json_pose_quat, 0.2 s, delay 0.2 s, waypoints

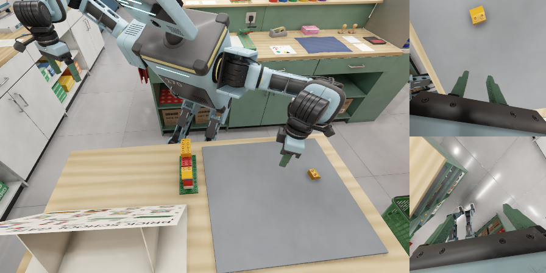R 434 -313 220, 0 0 -100, 0 -100 0, 110. L 317 533 98, 1 -1 -100, 98 18 1, 41. Base. Camera 789 495 625, -60 -33 -73, -49 87 0
{"right": {"position": [0.434, -0.313, 0.220], "rotation": [0.000, -1.000, 0.000, 0.000], "gripper": 0.110}, "left": {"position": [0.317, 0.533, 0.098], "rotation": [0.006, 0.641, 0.768, 0.000], "gripper": 0.041}, "base": [0.000, 0.000, 0.000]}

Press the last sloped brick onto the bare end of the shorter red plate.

{"left": {"position": [0.283, 0.609, 0.073], "rotation": [0.003, 0.517, 0.856, 0.002]}, "base": [0.000, 0.000, -0.001]}
